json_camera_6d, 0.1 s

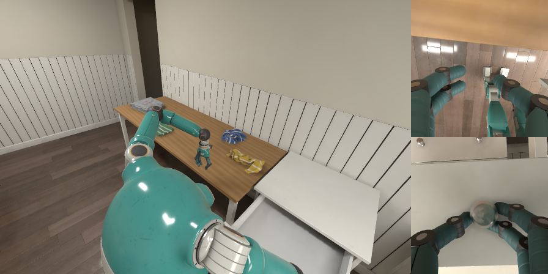R 177 590 862, 64 3 77, -70 -40 59, 19, tips 0 -16 144, 12 27 147, -12 14 146. L -16 187 1113, -4 85 52, 75 37 -55, 36, tips 0 27 145, 12 -26 146, -12 -26 147. Base. Camera 1666, 5 -85 -52
{"right": {"position": [0.177, 0.590, 0.862], "rotation": [-0.322, 0.918, 0.232, -0.700, -0.396, 0.594], "gripper": 0.019, "thumb": [0.000, -0.016, 0.144], "index": [0.012, 0.027, 0.147], "middle": [-0.012, 0.014, 0.146]}, "left": {"position": [-0.016, 0.187, 1.113], "rotation": [0.665, -0.366, 0.651, 0.746, 0.369, -0.554], "gripper": 0.036, "thumb": [0.000, 0.027, 0.145], "index": [0.012, -0.026, 0.146], "middle": [-0.012, -0.026, 0.147]}, "base": [0.000, 0.000, 0.000]}

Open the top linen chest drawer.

{"right": {"position": [0.171, 0.594, 0.856], "rotation": [-0.322, 0.919, 0.227, -0.703, -0.393, 0.593], "gripper": 0.004, "thumb": [0.000, 0.004, 0.133], "index": [0.012, 0.003, 0.139], "middle": [-0.012, -0.001, 0.138]}, "left": {"position": [-0.016, 0.187, 1.112], "rotation": [0.664, -0.367, 0.652, 0.747, 0.368, -0.554], "gripper": 0.036, "thumb": [0.000, 0.027, 0.145], "index": [0.012, -0.026, 0.147], "middle": [-0.012, -0.026, 0.147]}, "base": [0.000, 0.000, 0.000]}
